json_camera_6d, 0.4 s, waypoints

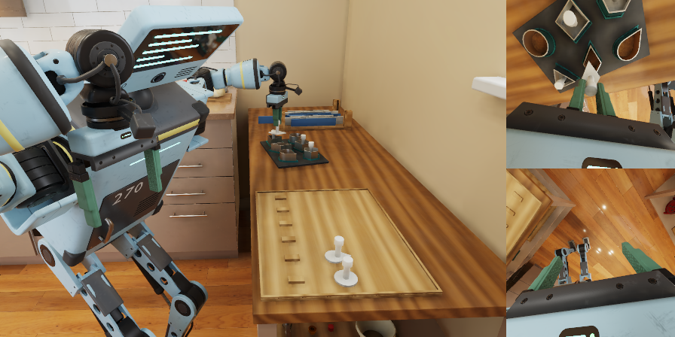R -193 47 533, 2 92 40, -50 36 -79, 110. L 101 -193 1454, 2 91 41, -45 38 -81, 20. Base. Camera 549, -2 -92 -40
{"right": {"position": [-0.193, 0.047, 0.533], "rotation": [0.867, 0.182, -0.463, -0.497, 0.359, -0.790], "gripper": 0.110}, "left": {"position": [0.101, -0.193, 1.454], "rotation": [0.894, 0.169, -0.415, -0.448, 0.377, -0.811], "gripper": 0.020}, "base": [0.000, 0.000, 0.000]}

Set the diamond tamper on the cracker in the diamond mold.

{"right": {"position": [-0.193, 0.047, 0.534], "rotation": [0.867, 0.182, -0.463, -0.497, 0.359, -0.790], "gripper": 0.110}, "left": {"position": [0.117, -0.160, 1.460], "rotation": [0.894, 0.170, -0.415, -0.448, 0.377, -0.811], "gripper": 0.011}, "base": [0.000, 0.000, 0.000]}
